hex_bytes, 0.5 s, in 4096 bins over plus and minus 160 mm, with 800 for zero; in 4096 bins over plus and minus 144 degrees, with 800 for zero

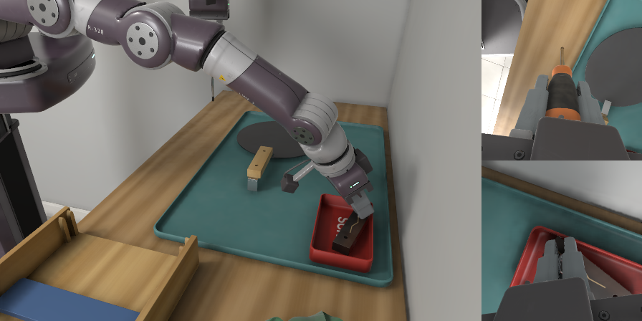R 226 409 549, 52 84 13, 24 1 -97, 8. L -78 216 988, 0 100 0, 100 0 -9, 30. Base. Camera 456, 0 49 87, 100 0 0

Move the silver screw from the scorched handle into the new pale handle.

8EB7936278048017FBFFF800800800800800800C77800800800
